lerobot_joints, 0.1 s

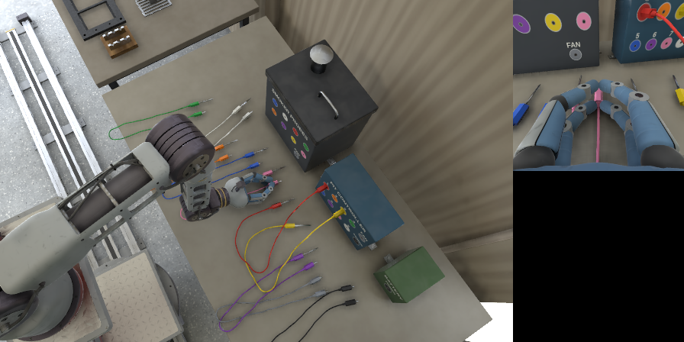R joints -13 85 106 18 -81 94, 735 64 27, 94 -10 -34, -10 -99 0, 0, tips 18 -6 147, 18 8 147, -18 9 147, -18 -10 148. Torso joints 615. Base. Camera 538 -224 1175, 16 29 -95, 88 -47 0
{"j1.pos": -13.3, "j2.pos": 85.5, "j3.pos": 106.5, "j4.pos": 18.2, "j5.pos": -81.5, "j6.pos": 93.7, "grip.pos": 0, "thumb_x.pos": 18.4, "thumb_y.pos": -6.1, "thumb_z.pos": 146.9, "index_x.pos": 18.4, "index_y.pos": 8.1, "index_z.pos": 146.9, "middle_x.pos": -18.4, "middle_y.pos": 9.2, "middle_z.pos": 147.3, "ring_x.pos": -18.4, "ring_y.pos": -10.3, "ring_z.pos": 147.7, "t1.pos": 614.7, "forward.pos": 0.0, "left.pos": 0.0, "turn_left.pos": 0.0}

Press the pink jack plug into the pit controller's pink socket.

{"j1.pos": -13.2, "j2.pos": 85.6, "j3.pos": 106.3, "j4.pos": 18.3, "j5.pos": -81.3, "j6.pos": 93.6, "grip.pos": 0, "thumb_x.pos": 18.4, "thumb_y.pos": -3.1, "thumb_z.pos": 144.9, "index_x.pos": 18.4, "index_y.pos": 3.1, "index_z.pos": 143.9, "middle_x.pos": -18.4, "middle_y.pos": 3.2, "middle_z.pos": 144.3, "ring_x.pos": -18.4, "ring_y.pos": -3.3, "ring_z.pos": 143.7, "t1.pos": 614.6, "forward.pos": 0.0, "left.pos": 0.1, "turn_left.pos": 0.0}
